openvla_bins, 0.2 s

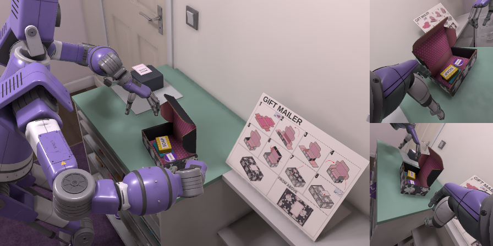R 23 195 1192, 3 63 78, 19 -77 61, 27, tips 15 25 124, 21 68 125, 4 65 126, -13 67 122. L -168 -42 1453, 0 84 54, -100 -1 2, 96, tips 15 10 124, 21 -103 125, 4 -104 126, -13 -104 122. Base. Camera 1817, 1 -77 -64

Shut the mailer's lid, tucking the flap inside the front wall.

128 128 128 128 128 128 48 128 131 128 128 126 128 128 125 128 128 126 128 135 105 134 107 114 116 255 128 128 128 128 128 128 128 128 128 128 128 128 128 128 128
